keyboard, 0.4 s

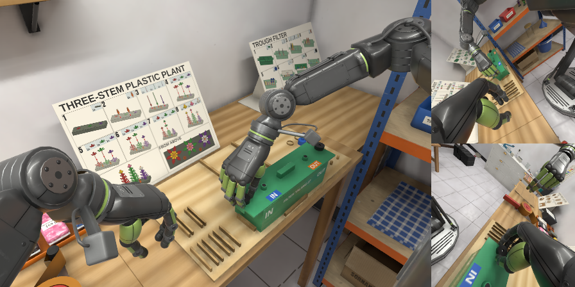R 69 503 469, 1 100 0, -70 0 -72, 19, tips 15 30 124, 21 63 125, 4 65 125, -12 58 122, -27 60 109. L -101 412 284, 1 100 0, -73 0 -68, 20, tips 15 -30 124, 24 -64 126, 6 -65 126, -10 -40 66, -21 -39 60. Base. Camera 614, 0 60 80, 100 0 0

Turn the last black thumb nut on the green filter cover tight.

R> a1 r1 s1 e14 x15 L> a1 x1
